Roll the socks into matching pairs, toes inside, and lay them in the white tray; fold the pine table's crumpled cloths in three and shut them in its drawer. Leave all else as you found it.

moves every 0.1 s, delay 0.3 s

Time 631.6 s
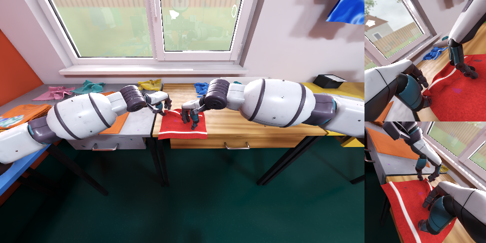C542 R507610369499600501443498582038t522528653i530587655m505587655e629551298 L475607396516594530455534417028t521466653i530418654m506418654e360571291 E500542

R500502500
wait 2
L501501502495500502500
L501502504490500505500
L502502505488500506500
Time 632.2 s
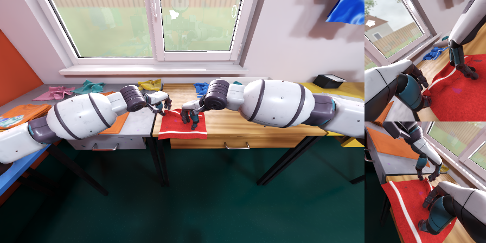C542 R507610369499600501443499582038t522529653i530587655m505587655e628552298 L475607396516594530455534417028t521466653i530418654m506418654e360571291 E500542

R500502500 L502503504489500506500
L501501502493500504500
hold
hold
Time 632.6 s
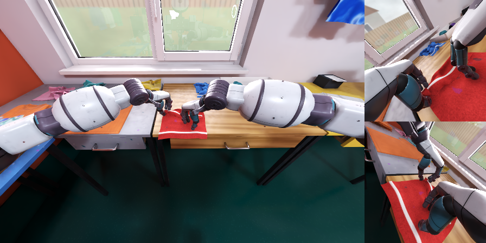C542 R507610369499600501443499582038t522529653i530587655m505587655e628551298 L476608397508598516453518413028t521466653i530418654m506418654e365567297 E500542

hold
L500501499501500499500t500498500i500501500m500501500
Rt500501499 L499501497t500495500i500504500m500505500
L498501496502500499500t500495500
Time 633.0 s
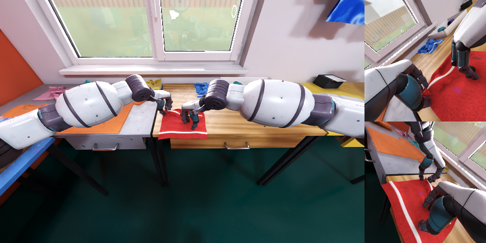C542 R507610369499600501443499582038t521529653i530587655m505587655e628552298 L476608397507599514453515413028t521466653i530418654m506418654e366566298 E500542

L498501497502500499500t500495500i500504500m500505500
L498502498502500499500t500496500i500504500m500505500e496499496
Rt500501500 L499500498t500496500i500504500m500505500
Lt500496500i500504500m500505500
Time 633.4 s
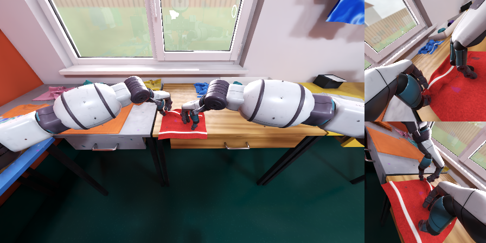C542 R507610369499600501443499582038t521529653i530587655m505587655e628552298 L475608395508598516453518413019t522461653i530422654m506423654e364567296 E500542

Rt500501501 L500501498501500500500t500495500i500504500m500505500
L499501499t500495500i500504500m500505500
R500502500 Lt500495500i500505500m500506500
L500501500500500499500t499495500i500505500m500506500
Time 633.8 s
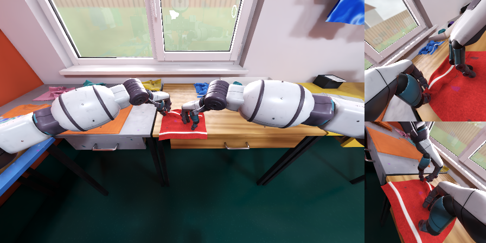C542 R507610369499600501443499582038t521529653i530587655m505587655e628552298 L475609395509598517453520414008t522456653i530427655m505428655e363566295 E500542

Lt499495500i500505500m500506500
R500502501 Lt500494500i500506500m500506500
L500501501t500492499i500507499
Rt500499500 Lt500496499i500508499m501503499
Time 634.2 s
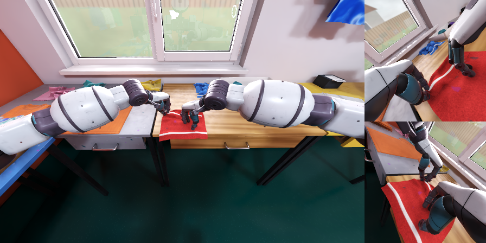C542 R507610369499600501443499582037t521529653i530587655m505587655e628552298 L475609395510598518454520414000t521452654i530431655m505434655e363567295 E500542

R500502500 Lt500491497i500506498m501505498
Lt501487496i499508497m501506497
Lt501484495i499509496m500507497
hold
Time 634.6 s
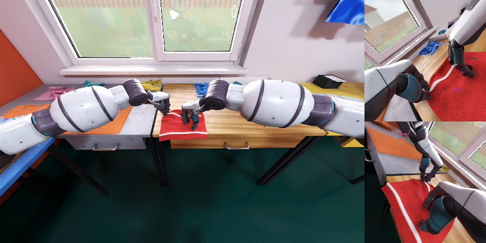C542 R507610369499600501443499582038t521529653i530587655m505587655e628552298 L475608395510598518454521414000t521453655i530434656m506436656e363567295 E500542

L500501500
L499500498502499499500
L499498496505499498500
L498496493508498496500
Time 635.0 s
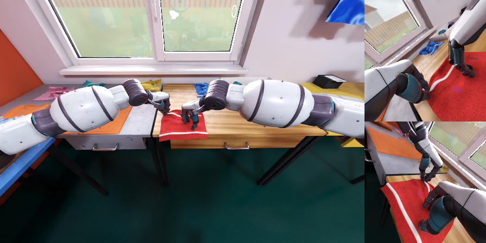C542 R507610369499600501443499582038t521529653i530587655m505587655e628552298 L475608395510598518454520414000t521452654i530433656m505438656e363567295 E500542

L497494491509497495500
R500501500 L496496489510497495500
L497500487510497496500
L496502486509496497500
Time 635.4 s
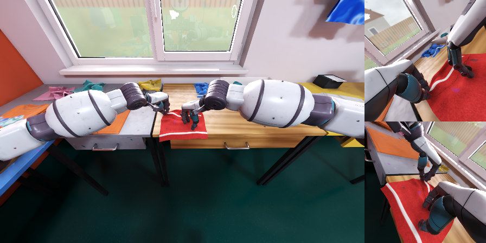C542 R507610369499600501443499582038t521529653i530587655m505587655e628552298 L474606392514595528458531415000t521451654i530433656m505439655e359570290 E500542

R500502500 L497501487507496497500
L497500490505497498500e494507489
L498501492503498498500
hold
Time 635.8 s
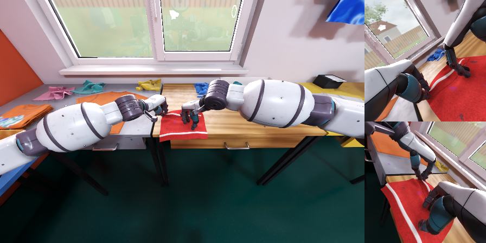C542 R507610369499600501443499582038t521529653i530587655m505587655e628552298 L473606387517590540464544418000t521451654i530432656m505439655e355576282 E500542

hold
R500501500
hold
L500500500
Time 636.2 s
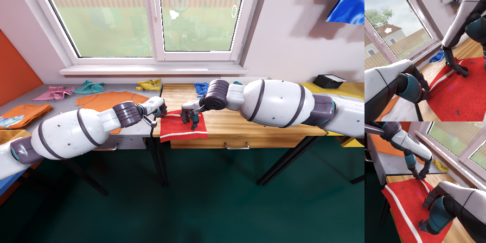C542 R507610369499600501443499582038t521529653i530587655m505587655e628552298 L472606385518589543466546418000t521451654i530432656m505439655e354577280 E500542

R500502500
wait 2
R500501500t500499499 L500498502499499501500
L500494504497499502500
L500490506495499502500
R500501500t500499500 L500488508493498502500
Rt500501501i500498500m500499500 L501487510492498503500
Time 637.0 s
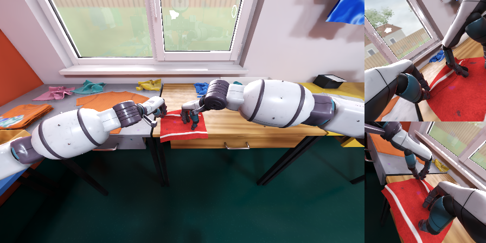C542 R507610369499600501443499582038t521529653i530587655m505587655e628552298 L472605386517589542467545417000t521451654i530432656m505439655e354576282 E500542

R500502500t501505500i500496499m500498499 L501486512492498503500
Rt501508499i500494499m500496499 L501486513492497503500
R500502501 L500487514492497503500e513484520
R500501501t500503500i500499500 L500488516492497503500e513484520
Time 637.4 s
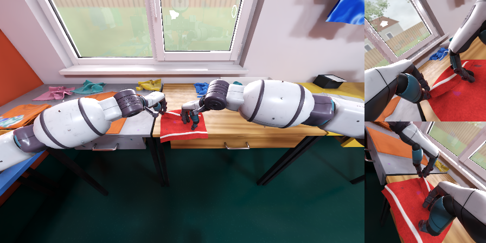C542 R507610369499600501443498582037t521529653i530586655m505587655e628552298 L472600389513593534467536413000t521451654i530433656m505439655e358571288 E500542

Rt499495501i500506501m500504501 L500489517493497502500e515487519
R500501500t499493502i500506501 L501491517493496502500e515490518
R500502500t499492502 L501492518493497502500e516490517
Rt500493501 L500495518494497502500e516491516
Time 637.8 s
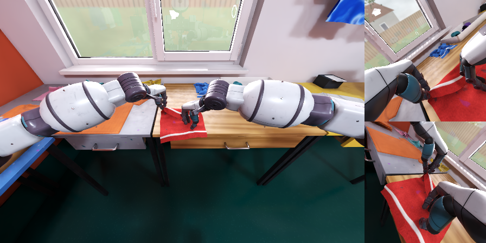C542 R507610369499600501443499582027t522535652i530582654m505583654e628552298 L472595395507597523469524408000t521451654i530433656m505439655e363565296 E500542

Rt500493501 L500496518494497502500
R500502500 L500498517494498502500
Rt500494501 L500498516495498501500
L500500513497499501500
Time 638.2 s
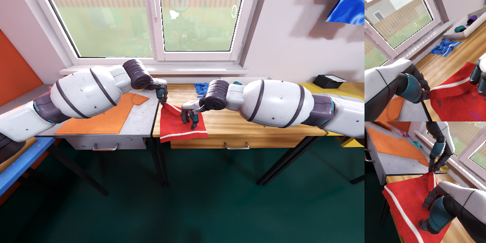C542 R507610369499600501443498582037t521530653i530587655m505587655e628552298 L472593402504599514473514405000t521451654i530433656m505439655e370561303 E500542

R501502499t500495500 L500499509498499501500
L500499505
hold
R500501500t500497500 L500501500
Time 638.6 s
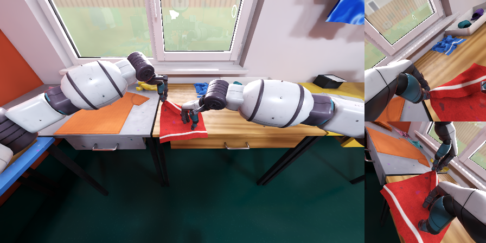C542 R507610369499600501443499582039t521528654i530587655m505587655e628552298 L472592407502600507475507403000t521451654i530433656m505439655e375560307 E500542

Rt499498500
hold
Rt499500500
hold
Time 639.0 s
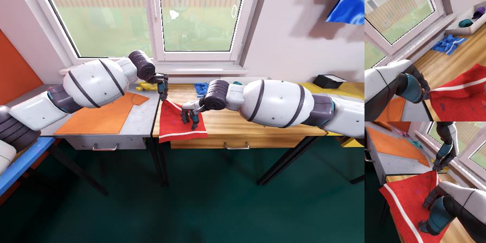C542 R507610369499600501443499582041t521526653i530587655m505587655e628552298 L472592408501600506475507403000t521451654i530433656m505439655e375560307 E500542

Rt500501500
R500502500
Rt500502500
R500501500 L500501501
Rt500502500 L500502503
Rt500503500 L500504506
L501506509
L501509511
Rt500502500 L501511512
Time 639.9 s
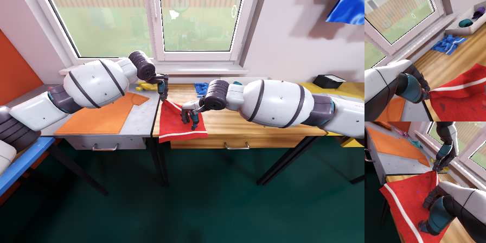C542 R507610369499600501443499582040t521527653i530587655m505587655e628552298 L472593409501600506475507403000t521451654i530433656m505439655e376560308 E500542

Rt500502500 L500512512
L501513511
Rt500502500 L500513510e505502503
L500513509
